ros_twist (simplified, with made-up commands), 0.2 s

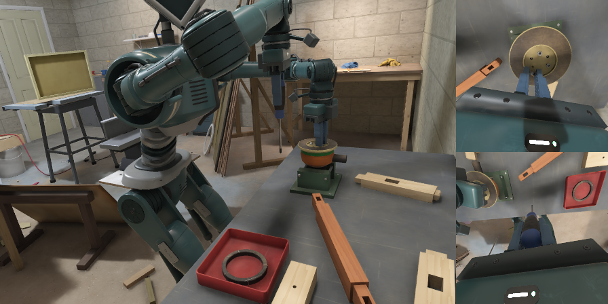R 358 -91 1080, 0 0 -100, -6 -100 0, 27. L 460 56 918, 1 1 -100, 52 85 2, 13. Base. Camera 468 -843 1227, -31 89 -34, 95 29 -10

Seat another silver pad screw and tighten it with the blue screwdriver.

right_twist: {linear: {x: 0.000, y: 0.000, z: 0.000}, angular: {x: 0.00, y: 0.00, z: 0.00}}
right_gripper: {position: 0.000}
left_twist: {linear: {x: 0.002, y: -0.003, z: -0.006}, angular: {x: 0.00, y: 0.00, z: 0.00}}
left_gripper: {position: 0.013}
cmd_vel: {linear: {x: 0.000, y: 0.000}, angular: {z: 0.00}}
